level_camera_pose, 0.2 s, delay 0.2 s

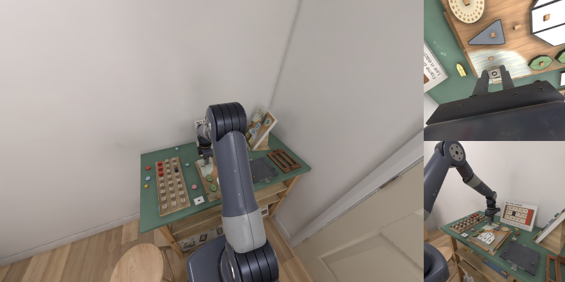R -34 643 564, 1 100 -1, 35 -1 -93, 27. Base. Camera 702, 0 65 76, 100 0 0
R491661391501600499535499407027 B500500500

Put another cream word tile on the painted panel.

R492665391501600499536499407000
